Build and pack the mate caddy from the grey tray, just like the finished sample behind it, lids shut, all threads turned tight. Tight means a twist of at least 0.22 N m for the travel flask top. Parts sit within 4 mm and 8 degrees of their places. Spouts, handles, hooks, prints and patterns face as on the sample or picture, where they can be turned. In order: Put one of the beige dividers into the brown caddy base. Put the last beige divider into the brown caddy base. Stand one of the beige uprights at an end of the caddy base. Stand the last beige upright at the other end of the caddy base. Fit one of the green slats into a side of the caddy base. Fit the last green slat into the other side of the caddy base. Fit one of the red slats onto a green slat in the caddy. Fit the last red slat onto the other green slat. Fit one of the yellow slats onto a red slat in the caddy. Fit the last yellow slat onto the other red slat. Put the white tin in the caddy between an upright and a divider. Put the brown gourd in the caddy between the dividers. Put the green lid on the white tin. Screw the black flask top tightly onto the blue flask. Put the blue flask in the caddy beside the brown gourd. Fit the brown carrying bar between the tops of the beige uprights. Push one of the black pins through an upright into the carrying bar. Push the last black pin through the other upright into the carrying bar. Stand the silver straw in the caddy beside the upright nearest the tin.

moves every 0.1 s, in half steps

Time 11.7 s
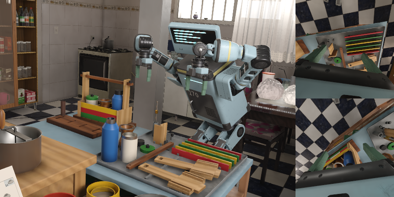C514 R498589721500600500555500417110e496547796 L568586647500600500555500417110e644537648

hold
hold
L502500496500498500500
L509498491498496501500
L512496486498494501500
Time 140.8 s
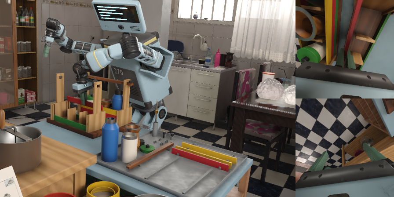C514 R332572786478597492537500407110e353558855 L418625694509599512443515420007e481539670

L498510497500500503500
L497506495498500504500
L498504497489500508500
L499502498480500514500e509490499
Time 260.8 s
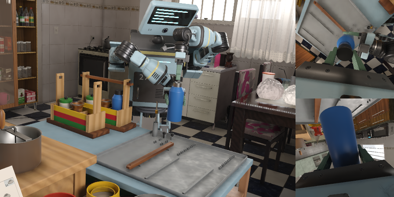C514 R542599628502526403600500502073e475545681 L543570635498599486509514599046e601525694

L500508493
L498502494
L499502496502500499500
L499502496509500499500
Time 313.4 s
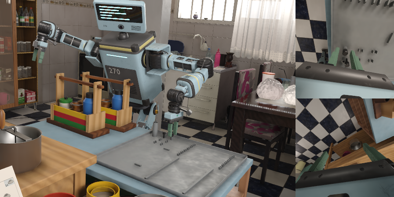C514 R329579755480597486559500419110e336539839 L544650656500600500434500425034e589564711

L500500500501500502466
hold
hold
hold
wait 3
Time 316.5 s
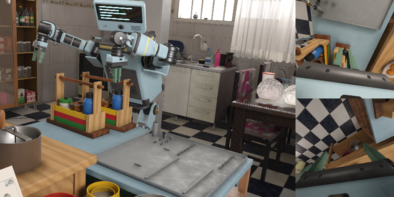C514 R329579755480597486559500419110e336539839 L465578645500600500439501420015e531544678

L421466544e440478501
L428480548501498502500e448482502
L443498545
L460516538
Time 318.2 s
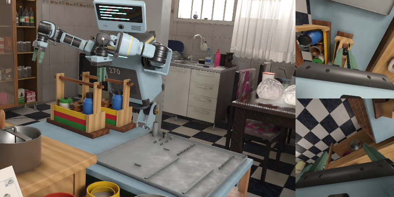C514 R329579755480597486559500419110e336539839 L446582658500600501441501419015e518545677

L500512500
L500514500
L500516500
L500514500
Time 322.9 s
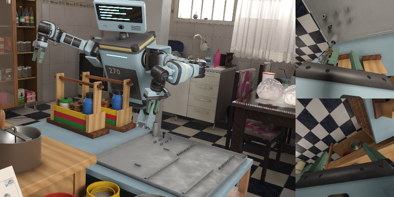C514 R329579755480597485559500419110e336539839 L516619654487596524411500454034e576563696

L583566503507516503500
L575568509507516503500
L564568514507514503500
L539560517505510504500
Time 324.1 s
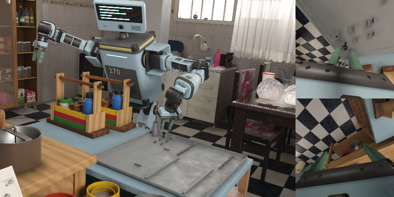C514 R329579755480597486559500419110e336539839 L534643658488594533405499468034e581567701

L495532511
L497528510
L499520508
L498510504
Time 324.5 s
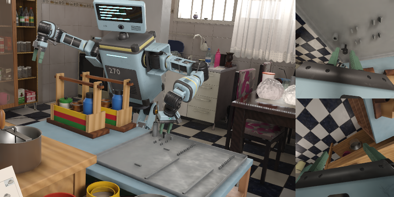C514 R329579755480597486559500419110e336539839 L533648660488594533405499468034e581568701

hold
hold
hold
L500500500500502500466
hold
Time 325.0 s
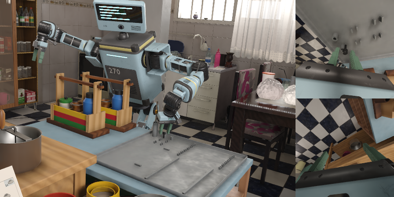C514 R329579755480597486559500419110e336539839 L533649661488594533405499468030e580568701

L500500500500500500500
hold
hold
hold
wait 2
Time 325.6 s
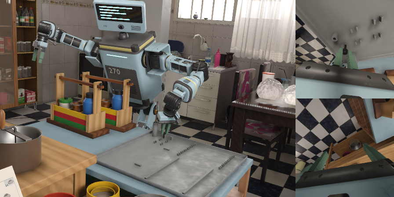C514 R329579755480597486559500419110e336539839 L533649661488594533405499468015e580568701

L500486500
L500470500
L496460498
L488458494500498500500
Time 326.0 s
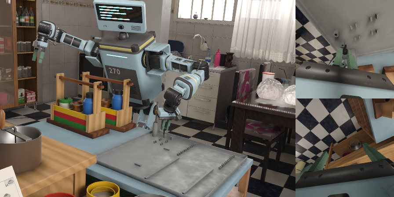C514 R329579755480597486559500419110e336539839 L533642660488594533405499468015e582567702

L466462483500496500500
L443466474500494500500e467500467
L421466465500492500500e456498458
L409468461500492500500e445500453
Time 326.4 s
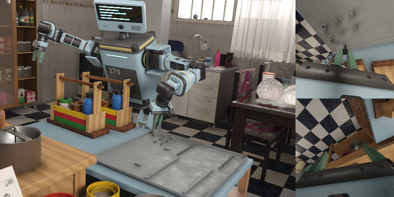C514 R329579755480597486559500419110e336539839 L519635654487594532407499463015e576566696

L403468463500492500500e437502452
L401466464500490500500e431498453
L402468469500490500500e431498458
L400468472500490500500e429496462
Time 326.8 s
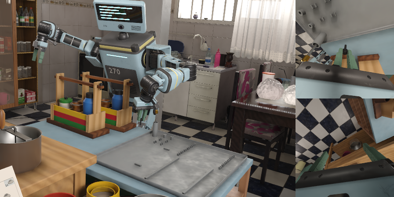C514 R329579755480597486559500419110e336539839 L500628648485594532409500458015e561566686

L400464475500490500500
L399460478498492501500
L402464483498492501500
L402460486500490500500
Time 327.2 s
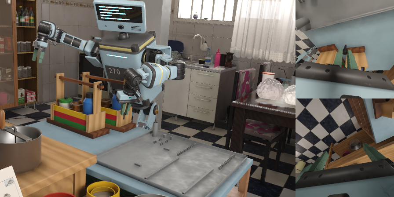C514 R329579755480597486559500419110e336539839 L476619642483594530413500451015e544565679

L400458490500490500500
L399458495500490500500e418478487
L402456500498490501500e424474492
L403452505498492501500e422476496
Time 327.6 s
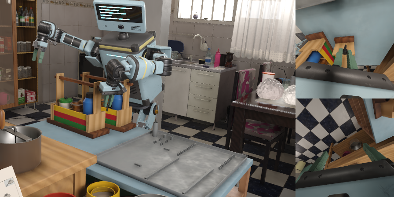C514 R329579755480597486559500419110e336539839 L454609642480594529417499445015e526561676

L405452511500492500500e421478502
L405452518500490500500e420478505
L406450522500490500500e422474511
L409452527500490500500
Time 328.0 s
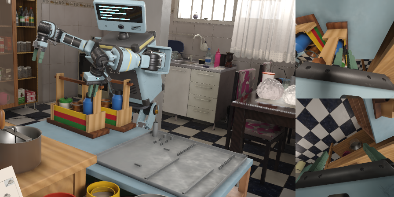C514 R329579755480597486559500419110e336539839 L433598646479594528421500439015e508556677

L411452533500490500500
L414450538500492500500
L416452544498492501500
L418454550498490501500e442468526
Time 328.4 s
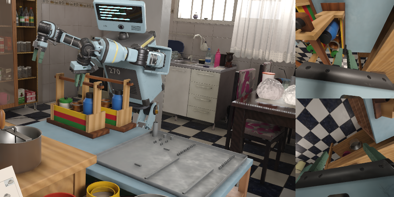C514 R329579755480597486559500419110e336539839 L415587655477594526425500434015e493551681

L423454557500490500500
L426456562500490500500
L428460568501492502500
L430462571501492502500
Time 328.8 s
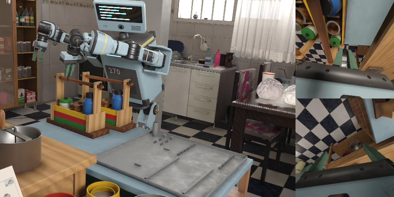C514 R329579755480597486559500419110e336539839 L399578669475594524430500429015e481545688

L434466576500490500500
L437472581500490500500e461474532
L442478585500492500500
L447482588500492500500
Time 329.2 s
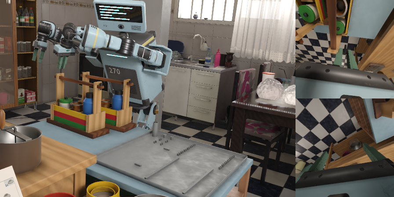C514 R329579755480597485559500419110e336539839 L387573685474594522435500424015e472540695

L450492592501490502500
L454500591501492502500
L465510576500494500500
L475518559500494500500e488498511
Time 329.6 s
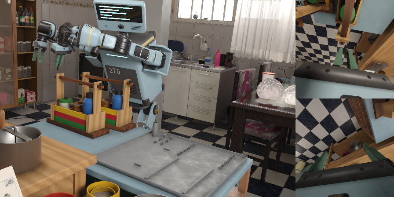C514 R329579755480597486559500419110e336539839 L376573705473594520440500420015e467539700

L484526540e495502503
L491528526
L497520510
L500506503
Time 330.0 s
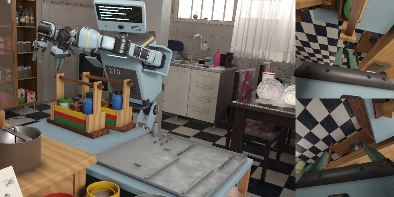C514 R329579755480597486559500419110e336539839 L375578710472594520441500419015e466540700

hold
hold
L500506497
L499510496
L499512498
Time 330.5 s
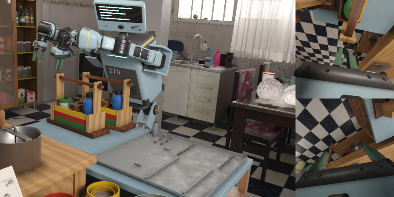C514 R329579755480597486559500419110e336539839 L375579709472594520441500419015e466541700

L500512500
L500512500
L500512500
L500512500
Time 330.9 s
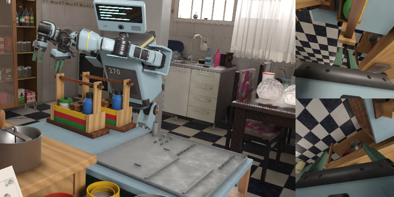C514 R329579755480597486559500419110e336539839 L375582709472594520441500419015e466542699

L500512500
L500514500
L500516500
L500516500
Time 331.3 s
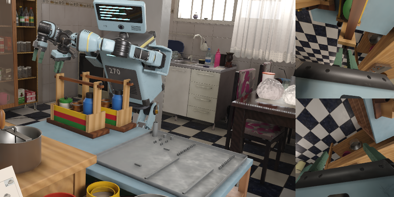C514 R329579755480597485559500419110e336539839 L375583709472594520441500419015e466543699

hold
hold
hold
L500512500
L500518500
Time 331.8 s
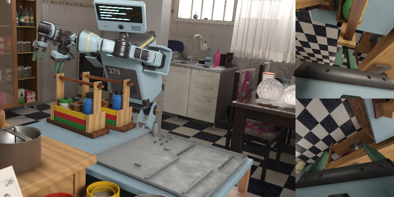C514 R329579755480597486559500419110e336539839 L375584709472594520441500419015e466544699

L500522500
L500522500500500497500
L500522500
L501522502
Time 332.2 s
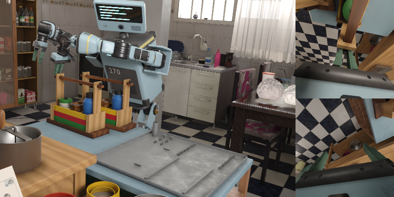C514 R329579755480597486559500419110e336539839 L375587709472594521441500419015e466546698

L501518502
hold
L500510500
L500504500
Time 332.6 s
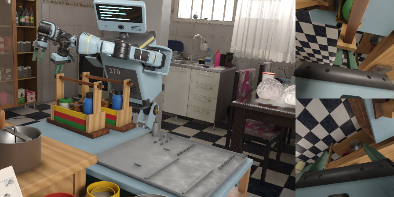C514 R329579755480597486559500419110e336539839 L375587709472594521441500419015e466546698

L500502500
hold
hold
L500502500500500500511
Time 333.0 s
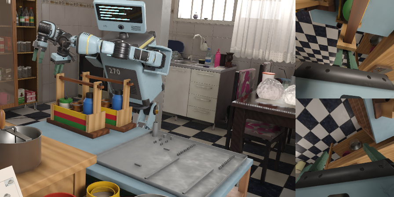C514 R329579755480597486559500419110e336539839 L375587709473594521441500419015e466546698

hold
L500502500
hold
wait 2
L504488495500500500507e503486500
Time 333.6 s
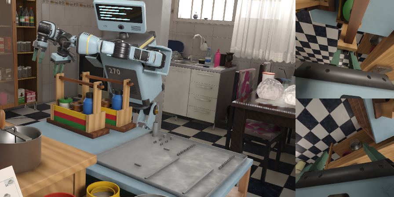C514 R329579755480597485559500419110e336539839 L375587709473594521441501419026e466546698

L509470491
L515452490500498500500
L524446486500494500500
L544448479500488500500
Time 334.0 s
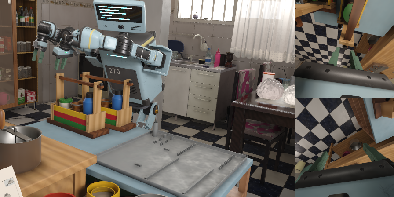C514 R329579755480597485559500419110e336539839 L379577707472594520443500418033e469540697

L564458477500482500500
L584472473500480500500e587472453
L595482472500478500500e600474454
L601490470500476497500e603484459
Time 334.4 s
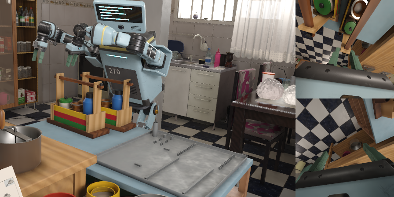C514 R329579755480597486559500419110e336539839 L395572701469594515455500410033e488535688

L601494473500478497500e606488467
L601500473500478497500e604494474
L603502472502478499500e605498480
L603504472502478499500
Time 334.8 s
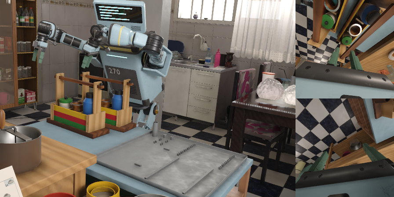C514 R329579755480597486559500419110e336539839 L420571695467594509474500404033e511533682

L603502472499478498500
L603506472500478497500
L601506473500478497500e599510506
L601508473500478497500e601514512
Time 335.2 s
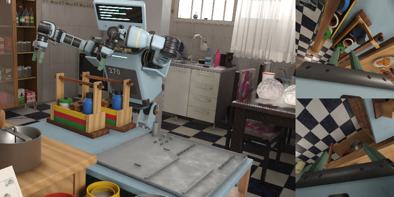C514 R329579755480597485559500419110e336539839 L443572689467594503491500400033e533535681

L602508475499478498500e600520518
L604510474499478498500e598522524
L603512472500478497500
L601514473502478499500
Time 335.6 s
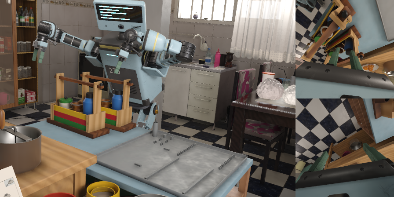C514 R329579755480597485559500419110e336539839 L465575683467595498508500400033e555541686

L602516475502478499500
L602516475500478497500
L602518475500480497500
L600520476500480497500
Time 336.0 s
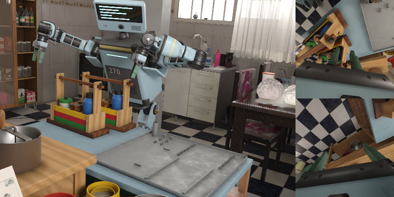C514 R329579755480597485559500419110e336539839 L485578678468595494522501402033e574550696

L600524476499478498500
L599530474499478498500
L599534474500478497500
L594540478502478499500e548544564
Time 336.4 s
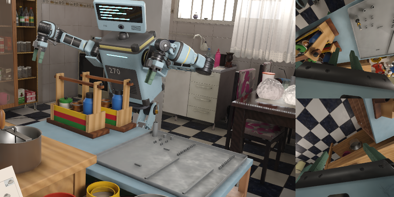C514 R329579755480597485559500419110e336539839 L509585672471595488539501408033e588560709

L587550478502480499500e539544563
L571560479500480497500e531538554
L549564483499482498500e521526544
L526562489499486498500e513516530
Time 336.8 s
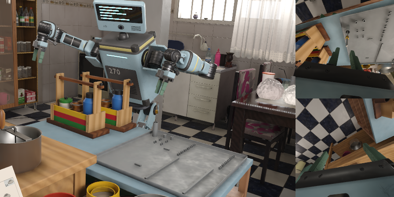C514 R329579755480597485559500419110e336539839 L522597668473595485551501414033e595568721

L510550493500490500500
L502528499502494499500
L500508500
hold
hold
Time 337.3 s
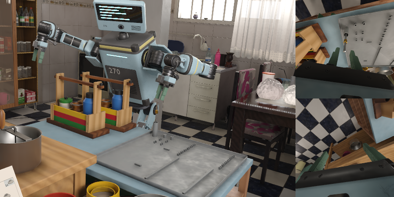C514 R329579755480597486559500419110e336539839 L523604667474595484555501417033e596569723

L496512498
L492524496
L489536495
L488542494
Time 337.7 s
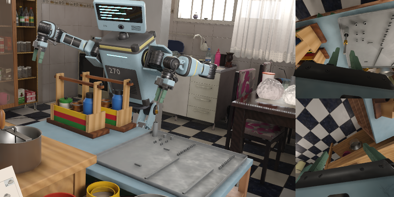C514 R329579755480597486559500419110e336539839 L522607667474595484555501416033e596568723

L491536494
L494524495
L498512497
hold
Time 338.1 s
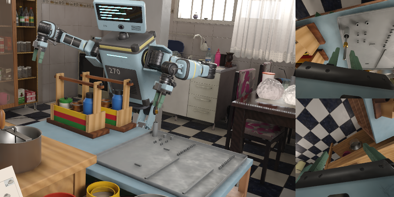C514 R329579755480597486559500419110e336539839 L520614666474595484555501417033e595568721

L500500500
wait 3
L500500500498498501467
hold
L500500500500500500500
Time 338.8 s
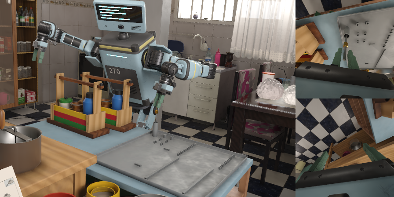C514 R329579755480597486559500419110e336539839 L520614665474595483556501417013e596568722

L500500500
hold
hold
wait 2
L500482500
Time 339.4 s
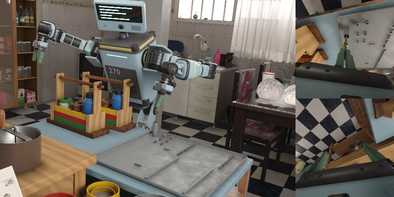C514 R329579755480597486559500419110e336539839 L520614665474595483556501417007e595568722

L500462500
L499440498
L499424498e492500486
L499420498
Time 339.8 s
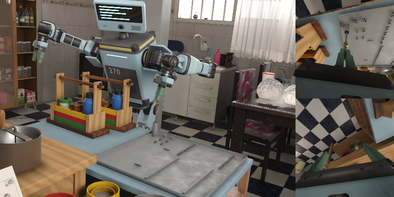C514 R329579755480597486559500419110e336539839 L520602665474595483556501417007e595567720

L498426497
L488438496500498500500
L472448498
L442456501
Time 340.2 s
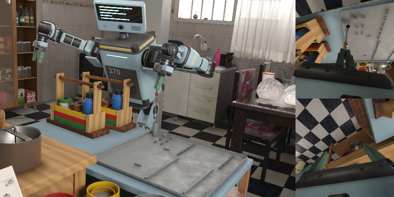C514 R329579755480597486559500419110e336539839 L519589665474595483556501417007e591564714

L415464504
L399472510498498501500
L395476518e441454441
L395480525e435452443
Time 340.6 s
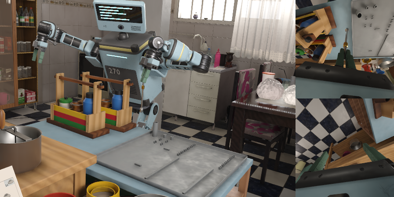C514 R329579755480597486559500419110e336539839 L497581667475595482557500418007e580555701

L397482528500498500500e430450446
L397486531e426454450
L397486534501498502500e419456454
L399488537e414456461
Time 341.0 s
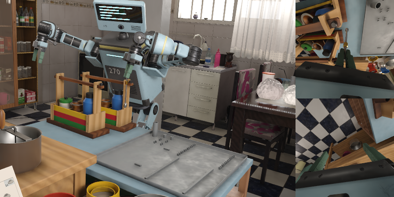C514 R329579755480597486559500419110e336539839 L475578674475595482559500419007e563544689

L401488540e411456467
L402490542500498500500
L401490543
L402490545498498501500
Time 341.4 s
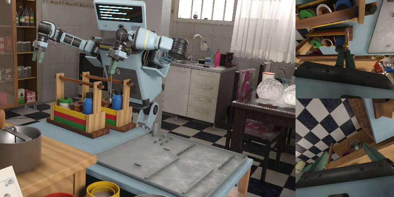C514 R329579755480597486559500419110e336539839 L453576683476595482560500420007e542535683

L403490546e403464495
L403492546501498502500e399466502
L404492548e395474508
L404494551e399478512
